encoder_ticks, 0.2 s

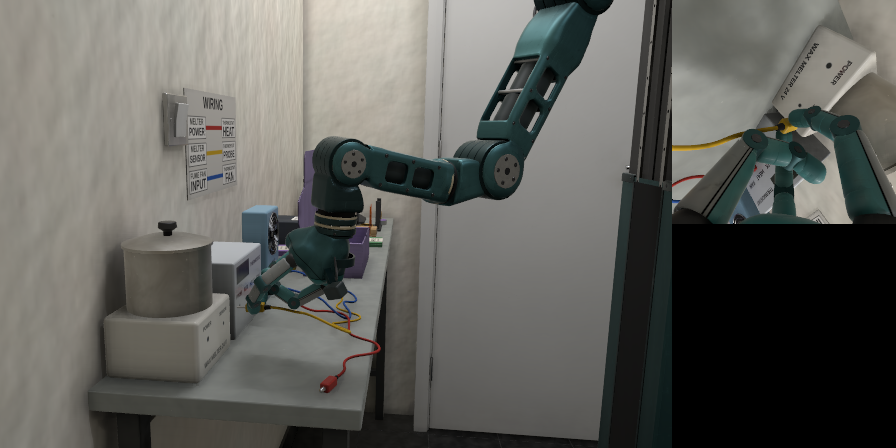R joints -34 24 77 -3 -97 34, 553 243 874, 71 -1 -70, 70 0 71, 21, tips 0 29 104, 13 7 150, -11 6 148. Torso joints 733. Base. Camera 363 1014 1130, 10 -98 -17, -99 -11 1
1657,2320,2929,2012,943,2438,21,0,29,104,13,7,150,-11,6,148,733,0,0,2048

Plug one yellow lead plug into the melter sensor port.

1659,2321,2931,2014,942,2448,6,0,29,104,-3,-2,139,3,-2,139,733,0,0,2048
